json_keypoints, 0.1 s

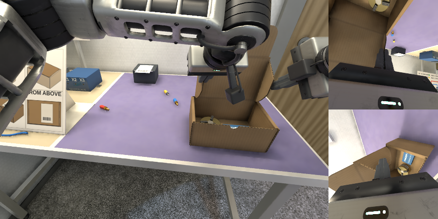R 558 -139 179, 65 30 -69, -63 -30 -72, 0. L 523 47 188, 70 22 -68, -31 95 0, 2. Base. Head 18 34. Camera 124 28 347, 78 26 -56, 31 -95 0
{"right": {"points": [480.0, -176.0, 261.8, 564.5, -136.5, 185.7, 551.9, -142.4, 171.3]}, "left": {"points": [439.6, 20.6, 270.3, 519.7, 57.8, 188.3, 526.4, 37.1, 188.4]}, "base": [0.0, 0.0, 0.000], "head": [0.320, 0.599]}

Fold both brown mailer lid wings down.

{"right": {"points": [471.7, -178.0, 254.6, 556.1, -138.2, 178.4, 543.5, -144.1, 164.1]}, "left": {"points": [420.6, 16.5, 250.0, 509.7, 55.3, 178.8, 515.9, 36.3, 179.0]}, "head": [0.318, 0.600]}
